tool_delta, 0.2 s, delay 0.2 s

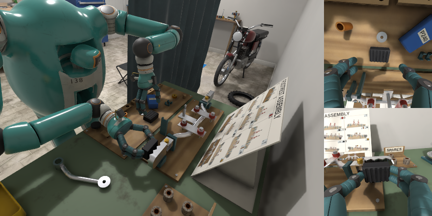R -14 440 400, 83 21 -52, -54 3 -84, 52, tips 0 -38 144, 12 32 146, -12 32 146. L -9 425 620, 19 98 -12, 55 0 84, 94, tips 0 56 145, 12 -55 147, -12 -55 147. Base. Camera 1346, 5 57 82, 100 -9 0

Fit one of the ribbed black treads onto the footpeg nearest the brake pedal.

R499500510500500500485t500541485i500467489m500467488 L500500500500500500501t500500500i500500500m500500500 B500500500
